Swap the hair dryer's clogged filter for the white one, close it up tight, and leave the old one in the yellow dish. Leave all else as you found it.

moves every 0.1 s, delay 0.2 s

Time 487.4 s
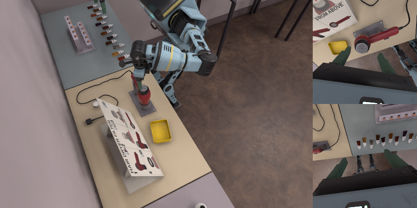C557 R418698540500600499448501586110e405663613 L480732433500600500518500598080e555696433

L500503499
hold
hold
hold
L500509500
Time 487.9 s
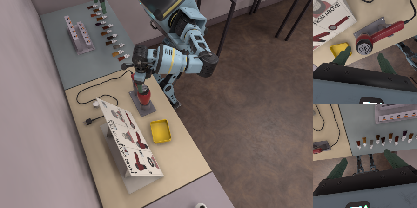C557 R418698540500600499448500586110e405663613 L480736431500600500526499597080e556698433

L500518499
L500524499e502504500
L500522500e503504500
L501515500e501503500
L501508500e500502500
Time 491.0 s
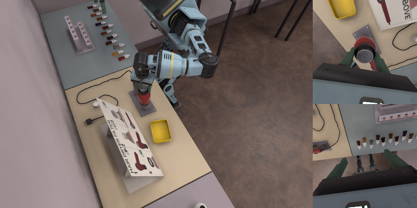C557 R418698540500600499448501586110e405663613 L480746431500600500402500518056e558700433

L500499500500449500500
L500499500500449500500e499498500
L500499500500448500500
L500500500501452500511
L500500500501470500500
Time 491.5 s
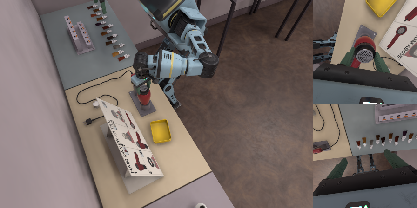C557 R418697540500600499448500586110e405663613 L480746431500600500429500430056e558700433

L500499500500489500500
hold
L500500500500504500500
L500500500500523500500e501496501
L500500500500543500500
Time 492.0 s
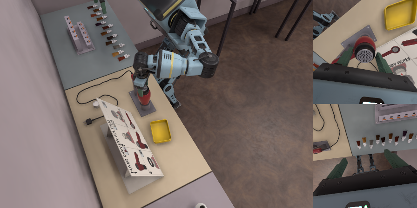C557 R418698540500600499448500586110e405663613 L480746431500600500468500405067e558700433

L500500501500552500500
L500500500500553500500
L501500500500553500500
L500500500500553500500e500500500
L500501500500554500500
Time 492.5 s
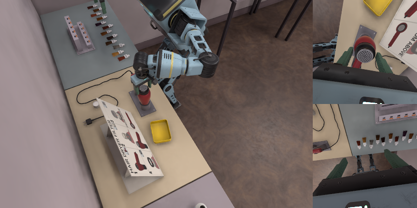C557 R418697540500600499448501586110e405663613 L480746431500600500413500451067e558700433

L500500500500554500500
L500500500500553500500e499500500
L500500500500554500500
L500500500500554500500
L500500500500553500500e499500500
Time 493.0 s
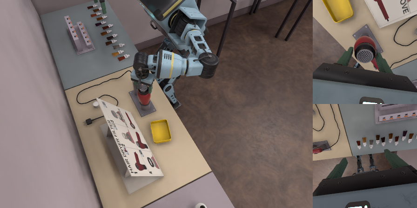C557 R418698540500600499448500586110e405663613 L480746431500600500412500547067e558700433

L500500500500553500500
L500500500500554500500
L500500500500554500500e499500500
L500500499500553500500
L500500500500553500500
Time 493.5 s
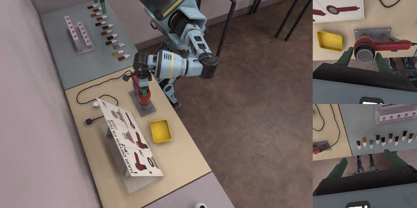C557 R418698540500600499448500586110e405663613 L480746431500600500493500600067e558701433

L500500500500554500500e500500500
L500500500500554500500
L500500500500553500500
L500500500500553500500e501498501
L500500500500554501500
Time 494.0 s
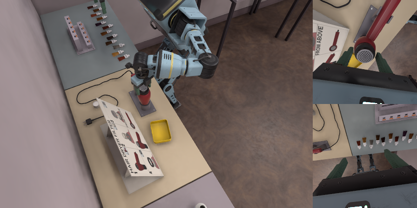C557 R418697540500600499448501586110e405663613 L480746431500600500580500559067e557701433

L500499500500554501500
L500500500500553500500
L500500500500553500500
L500500500500550500500e501500500
L500500500500532500500
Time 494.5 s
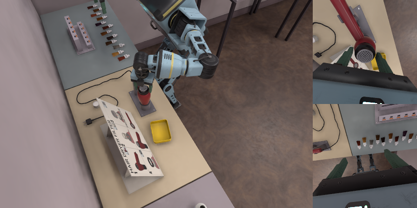C557 R418697540500600499448500586110e405663613 L480746431500600500593500464067e557701433

L500500500
hold
L500500500500500500460
L500500500500500500460
L500500500500500500460
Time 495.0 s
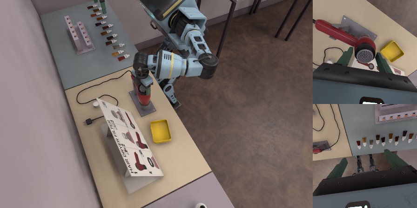C557 R418698540500600499448500586110e405663613 L480746431500600500566500425067e557701433

L500500500500500500490
L500500500500496500490
L500500500500477500490
L500500500499457500500
L500500500499448500500e501496501
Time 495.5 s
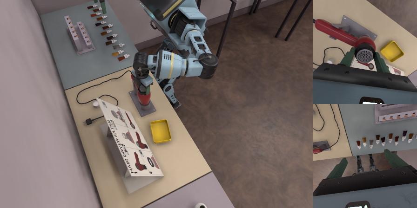C557 R418698540500600499448500586110e405663613 L480746431500600500567500426056e557701433

L500500500500447500500
L500500500500447500500
L500500500500446500500
L500500500500446500500
L500500500500447500500e498499500
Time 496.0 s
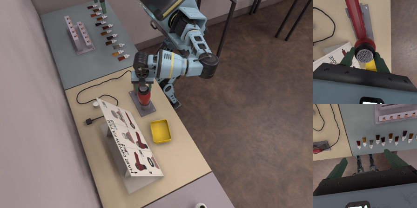C557 R418698540500600499448501586110e405663613 L480746431500600500600500508056e558701433

L500500500500447500500
L500500500500446500500
L500500500501446500500e501497501
L500500500501446500500
L500500500500447500500
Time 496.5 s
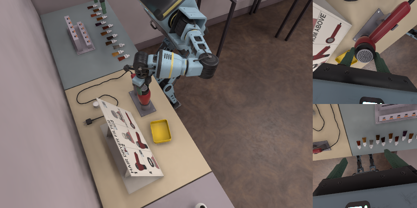C557 R418698540500600499448500586110e405663613 L480746431500600499547501588056e558701433

L500500500501447500500
L500500500501446500500
L500500500501446500500e500496501
L500500501500446500500
L500500501500446500500
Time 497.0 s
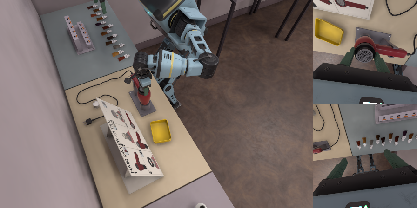C557 R418698540500600499448500586110e405663613 L480746431500600500450500587056e558701433

L500500500501447500500
L500500500501447500500
L500500500500446500500e500499500
L500500500500446500500
L500500500500446501500
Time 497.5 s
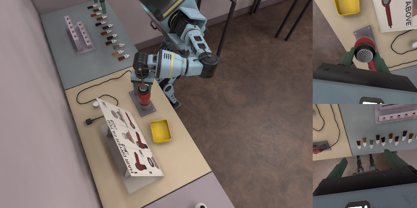C557 R418698540500600499448500586110e405663613 L480746431500600500400500505056e557700433

L500500500500446500500e501497501
L499500500500447500500
L500500500500450500511
L500500500500469500500
L500500500500489500500
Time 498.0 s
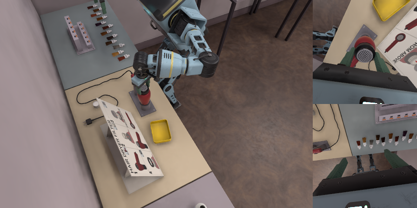C557 R418698540500600500448500586110e405664613 L480746431500600500443500418056e558699433

hold
hold
hold
L500500500500522500500
L500500500500544500500
L500500500500553500500e501500500
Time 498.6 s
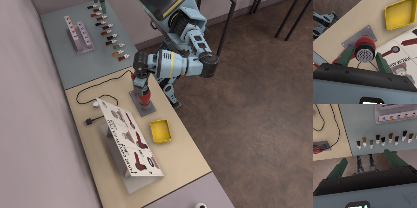C557 R418698540500600499448500586110e405663613 L480745431500600500467500405067e558699433

L500500500500554501500
L500500500500554501500
L500501500500553500500e499500500
L500500500500553499500
L499499500500554500500
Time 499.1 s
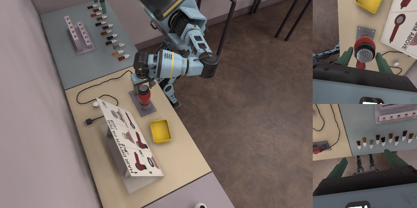C557 R418698540500600499448500586110e405663613 L480746431499600500405499469067e558700433

L500500500500554500500e499500500
L501500500500553500500
L500500500500553500500
L500500500500554500500e499500500
L500500500500554500500
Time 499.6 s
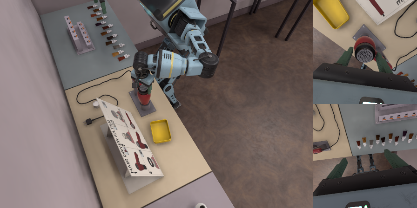C557 R418698540500600499448500586110e405663613 L480745431500600500423500564067e558700433

L500500500500553500500
L500500500500553500500e499500500
L500500500500554500500
L500500500500554500500
L500501500500553500500e500500500
